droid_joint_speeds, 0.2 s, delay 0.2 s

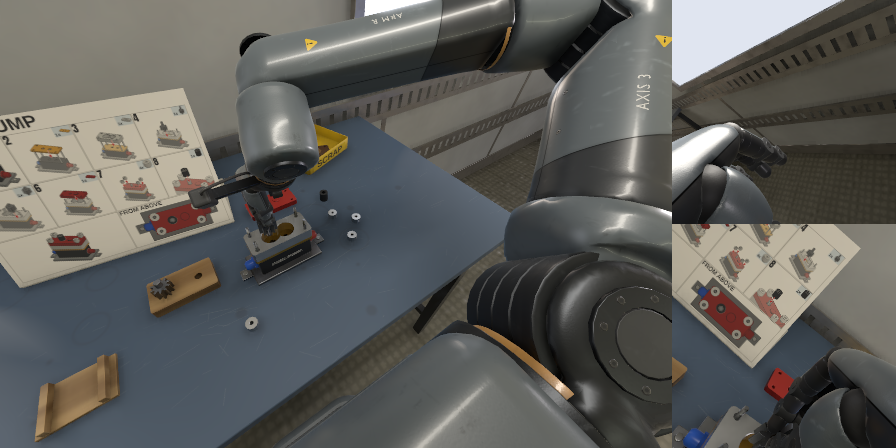R joints 114 80 -94 129 -100 68 -104, 448 -93 961, -1 1 -100, 100 2 -1, 1, tips 17 39 123, 24 56 124, 6 56 125, -14 43 56. L joints -35 59 64 135 61 -101 45, 313 567 1011, 0 1 -100, -70 -71 -1, 96, tips 17 13 122, 29 -106 123, 6 -107 125, -18 -107 121. Torso joints 532. Base. Camera 118 -41 1285, 57 -35 -74, -52 -85 0

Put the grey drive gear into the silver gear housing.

[0.00, 0.00, 0.00, 0.00, 0.00, 0.00, 0.00, 1.00, 0.000, 0.000, 0.000, 0.000, 0.000, 0.000, 0.000, 0.000, 0.000, 0.000, 0.000, 0.000, 0.00, 0.00, 0.00, 0.00, 0.00, 0.00, 0.00, 0.00, 0.000, 0.000, 0.000, 0.000, 0.000, 0.000, 0.000, 0.000, 0.000, 0.000, 0.000, 0.000, 0.000, 0.000, 0.000, 0.00]
